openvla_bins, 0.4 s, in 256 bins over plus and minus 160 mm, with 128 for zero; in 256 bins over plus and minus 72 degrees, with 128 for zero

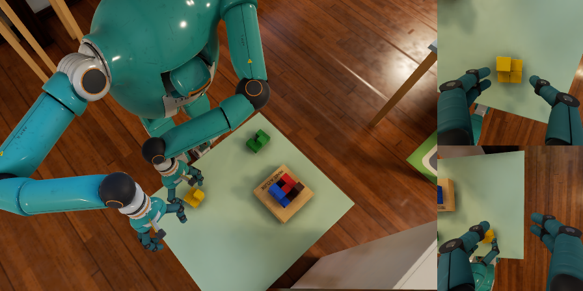R -127 222 824, 33 56 76, -73 66 -17, 70, tips 0 -44 145, 12 43 147, -12 43 147. L -94 146 1011, 30 56 77, -58 75 -32, 66, tips 0 42 146, 12 -41 147, -12 -41 146. Base. Camera 1798, -2 -41 -91

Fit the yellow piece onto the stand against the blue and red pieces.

128 128 128 128 128 128 142 128 128 128 128 128 128 128 128 128 137 143 149 128 128 128 104 128 124 128 128 132 128 128 132 128 128 128 128
